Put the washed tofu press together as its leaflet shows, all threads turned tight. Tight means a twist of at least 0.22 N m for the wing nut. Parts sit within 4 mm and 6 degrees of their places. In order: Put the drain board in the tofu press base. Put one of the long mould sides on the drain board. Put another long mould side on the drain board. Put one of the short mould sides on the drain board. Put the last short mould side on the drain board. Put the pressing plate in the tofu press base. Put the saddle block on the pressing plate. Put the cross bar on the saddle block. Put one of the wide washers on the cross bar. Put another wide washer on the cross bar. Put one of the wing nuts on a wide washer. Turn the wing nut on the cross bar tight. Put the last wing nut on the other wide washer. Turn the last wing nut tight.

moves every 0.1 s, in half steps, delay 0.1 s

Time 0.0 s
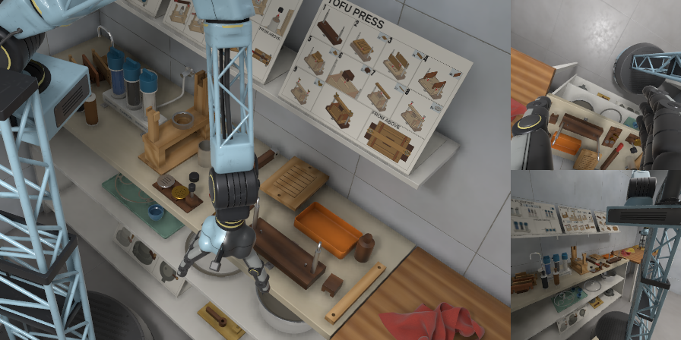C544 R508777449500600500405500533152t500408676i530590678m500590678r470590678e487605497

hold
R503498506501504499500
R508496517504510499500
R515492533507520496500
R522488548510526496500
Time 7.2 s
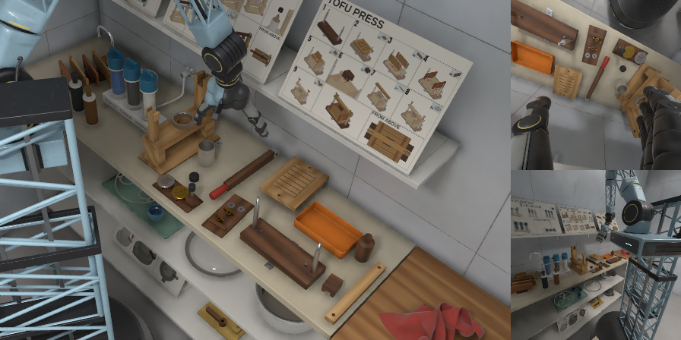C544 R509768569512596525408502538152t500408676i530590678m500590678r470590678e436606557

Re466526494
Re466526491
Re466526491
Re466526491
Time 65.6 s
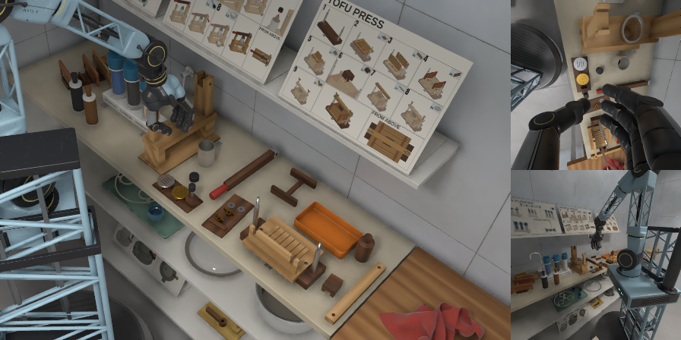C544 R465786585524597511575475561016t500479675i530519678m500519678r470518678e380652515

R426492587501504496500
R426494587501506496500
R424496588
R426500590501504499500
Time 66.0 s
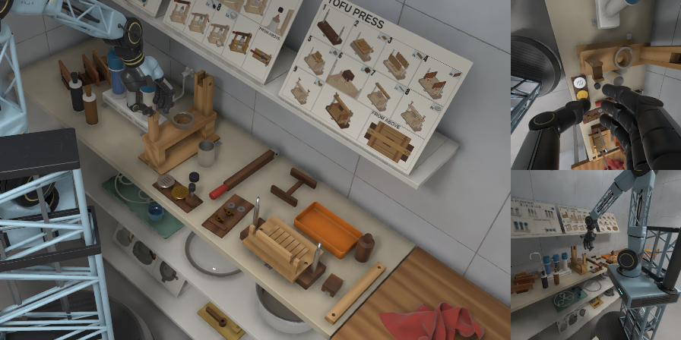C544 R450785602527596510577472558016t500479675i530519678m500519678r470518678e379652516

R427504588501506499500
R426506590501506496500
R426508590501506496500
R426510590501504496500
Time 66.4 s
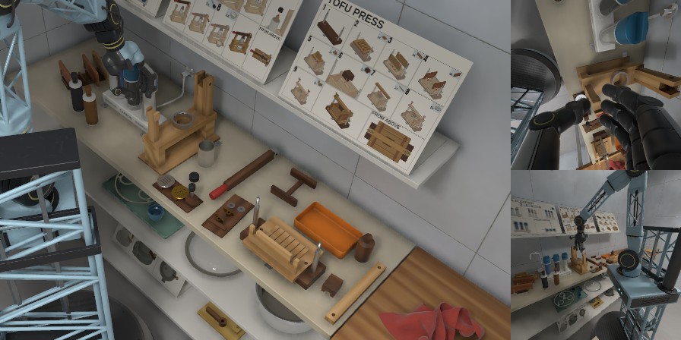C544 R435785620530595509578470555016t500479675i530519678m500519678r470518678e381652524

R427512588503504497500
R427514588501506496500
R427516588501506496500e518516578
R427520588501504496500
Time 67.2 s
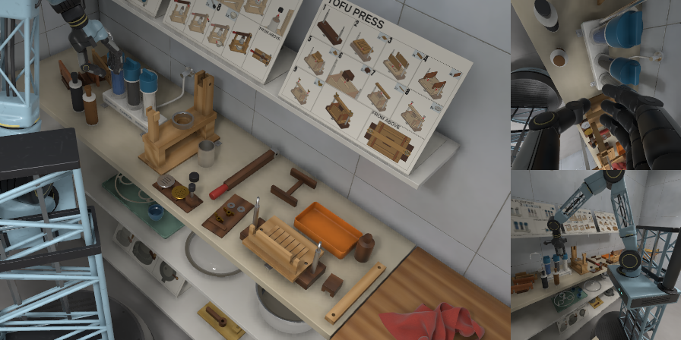C544 R405792655536593507580465548016t500479675i530519678m500519678r470518678e386658555

R428528587501504496500
R428530587501504493500
R430532586501504493500
R431534587503504494500e477552590
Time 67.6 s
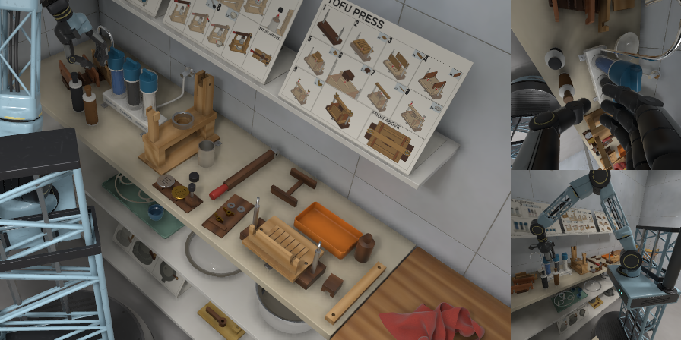C544 R391797673540591506580462546016t500479675i530519678m500519678r470518678e383666574

R436536588503504494500
R440538590503502494500
R441542591503502494500
R448544593504502493500
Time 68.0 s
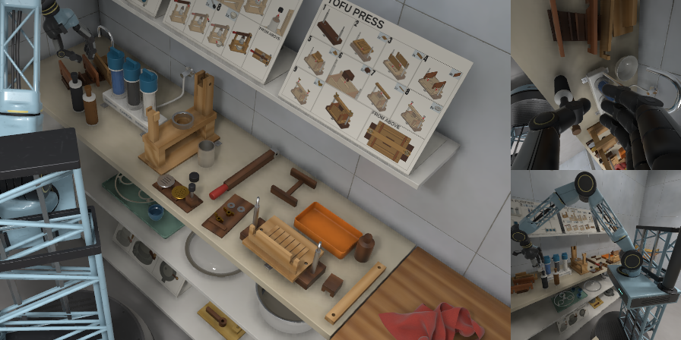C544 R378805691544590505580459543016t500479675i530519678m500519678r470518678e377678593

R461546597504502493500e465580582
R474548599504500493500e472584578
R492548600504500493500e477588573
R515550598506500492500e484586566
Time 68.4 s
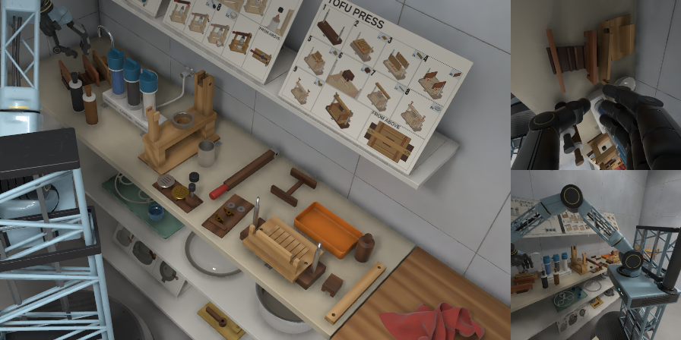C544 R371814710548588505579454541016t500479675i530519678m500519678r470518678e370694609

R533550591506498492500e495580558
R554550581507496493500
R560544567507496496500
R552538544506496497500
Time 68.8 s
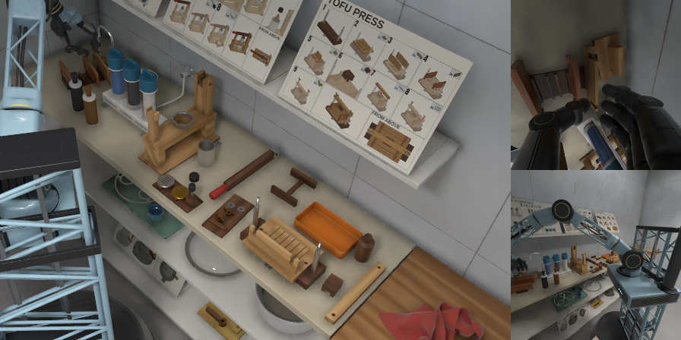C544 R378824728552585508576449540016t500479675i530519678m500519678r470518678e368711622

R537528523
R520514509503498497500
hold
hold
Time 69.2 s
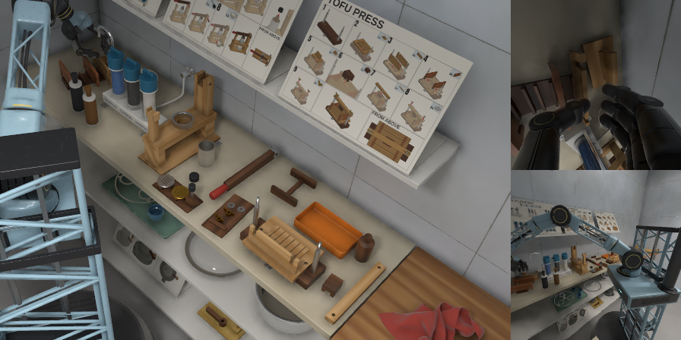C544 R384829733553584510575448540016t500479675i530519678m500519678r470518678e370718626

R501498499
hold
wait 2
R501500499
R500504497e490500498
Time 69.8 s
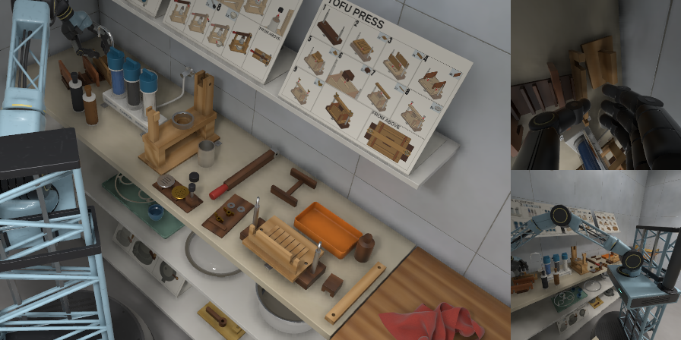C544 R384829733553584510575447540016t500479675i530519678m500519678r470518678e370717626

R500506497e477500497
R499506496499500501500e463500497
Re459498495
R500498500e458500494
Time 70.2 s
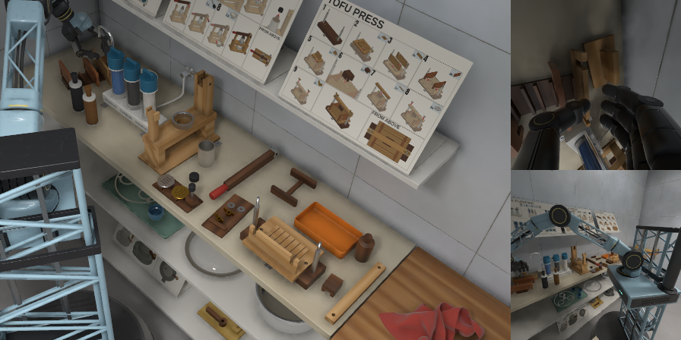C544 R384830732553584510575448540016t500479675i530519678m500519678r470518678e366717625

R500494503e458500494
R500492503501500499500e463500494
R500492503e472498494
Re482500496
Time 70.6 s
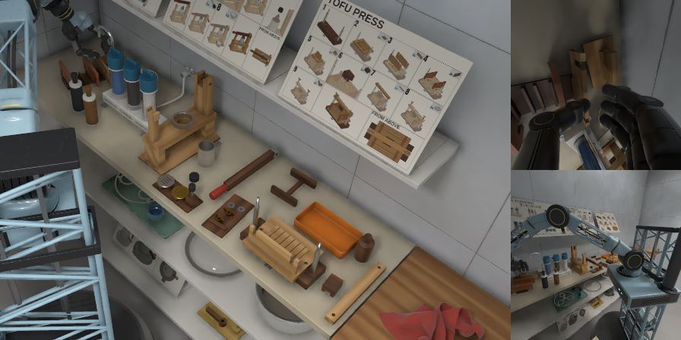C544 R384829732553584510575448540016t500479675i530519678m500519678r470518678e358717624

hold
hold
hold
hold
Re482502496
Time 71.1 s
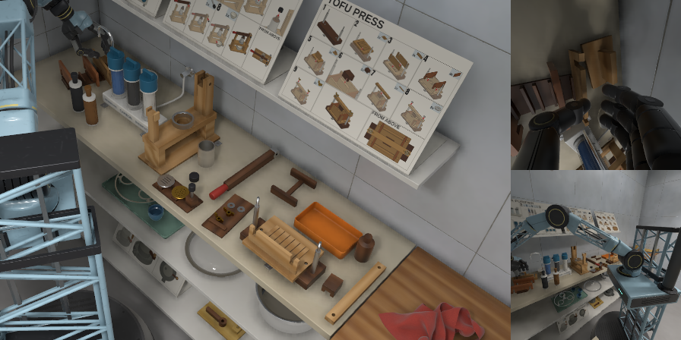C544 R384829732553584510575448540016t500479675i530519678m500519678r470518678e355717623

Re460506494
R497498500e449510491
Re451512492
Re449514491
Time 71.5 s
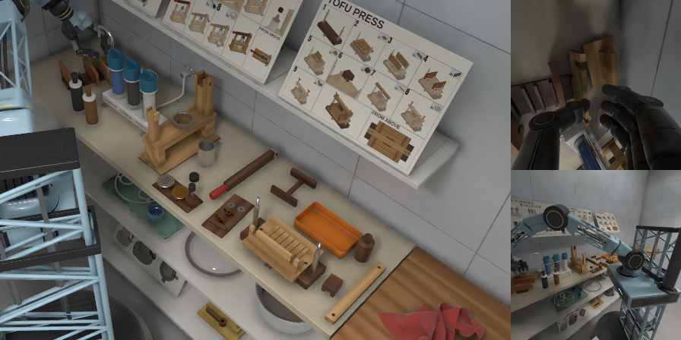C544 R384829732553584510575448540016t500479675i530519678m500519678r470518678e349718623

Re452514491
Re453518492
Re453520492
Re453522492
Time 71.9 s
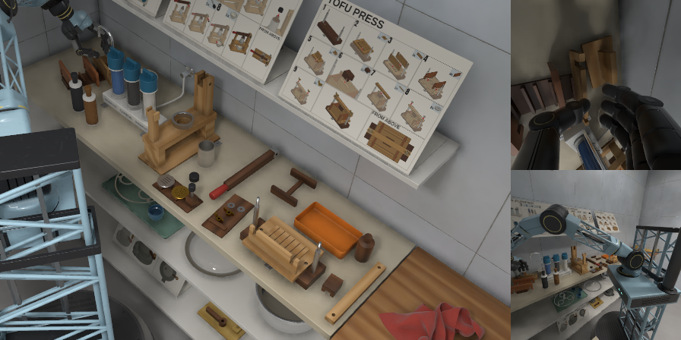C544 R384829732553584510575448540016t500479675i530519678m500519678r470518678e340721621

R500498500e453524492
Re456526493
Re456528493
Re458532494
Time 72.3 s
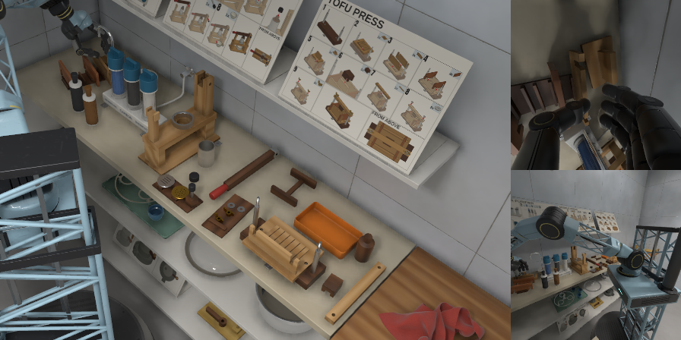C544 R384829733553584510575448540016t500479675i530519678m500519678r470518678e331726620

R500498500e458534494
Re458538494
Re460538494
Re463540494
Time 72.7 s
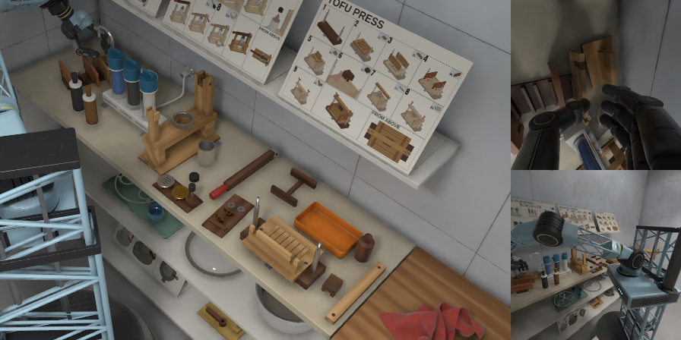C544 R384829732553584510575448540016t500479675i530519678m500519678r470518678e323732619

Re465542495
Re466546497
Re468546495
Re470548495
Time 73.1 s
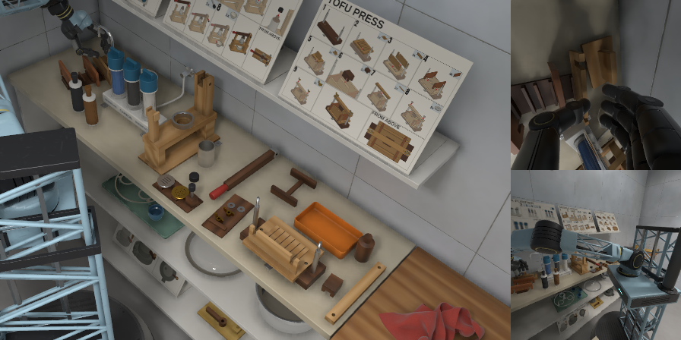C544 R384829732553584510575448540016t500479675i530519678m500519678r470518678e316741618

R500500500e472552497
Re473554496
R500498500e476552496
Re479558498
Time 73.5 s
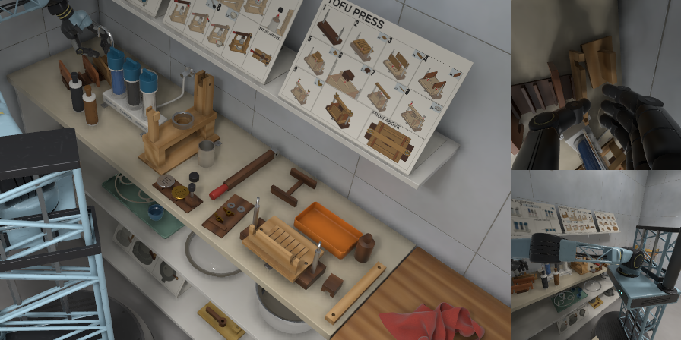C544 R384829733553584510575448540016t500479675i530519678m500519678r470518678e310751618

Re480562497
R500502500e484562498
Re489556500
hold
